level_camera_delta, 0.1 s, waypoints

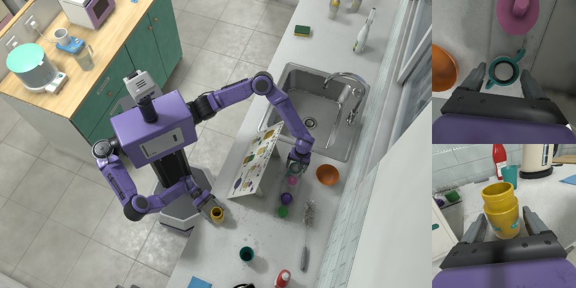R -106 1694 479, 68 21 -70, -72 0 -70, 78. L 300 1670 710, -8 98 -17, -93 -1 37, 76. Base. Camera 1735, -6 89 45, 100 6 0

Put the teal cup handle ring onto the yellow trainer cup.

R501500499500500500500 L500500500499499499500 B500500500
